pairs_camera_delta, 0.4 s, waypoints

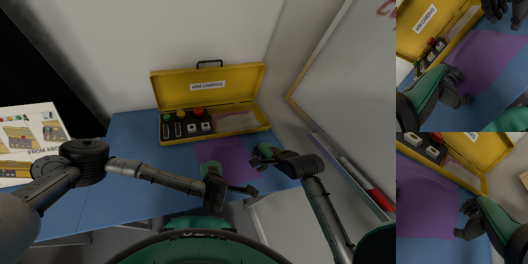R 241 122 535, 0 62 78, 5 -78 62, 46, tips 15 17 125, 21 78 125, 4 77 125, -13 78 122, -27 80 109. L 63 189 540, 0 62 79, -7 79 -61, 42, tips 15 -22 123, 21 -80 125, 4 -78 124, -13 -80 122, -28 -82 109. Base. Head 0 46. Camera 1314, 0 -62 -78

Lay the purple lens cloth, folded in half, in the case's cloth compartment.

R: position x=+0 y=+0 z=+1 rotation rx=-0.1 ry=+0.0 rz=+0.0 thumb thumb_x=+0 thumb_y=+0 thumb_z=+0 index index_x=+0 index_y=+0 index_z=+0 middle middle_x=+0 middle_y=+0 middle_z=+0 ring ring_x=+0 ring_y=+0 ring_z=+0 little little_x=+0 little_y=+0 little_z=+0 | L: position x=-1 y=+4 z=+5 rotation rx=+0.0 ry=-0.2 rz=+0.2 grip=+9 thumb thumb_x=+0 thumb_y=+8 thumb_z=+1 index index_x=+0 index_y=+0 index_z=+0 middle middle_x=+0 middle_y=-1 middle_z=+1 ring ring_x=+0 ring_y=+0 ring_z=+0 little little_x=+0 little_y=-1 little_z=+0 | base forward=+0 left=+0 turn_left=+0.0
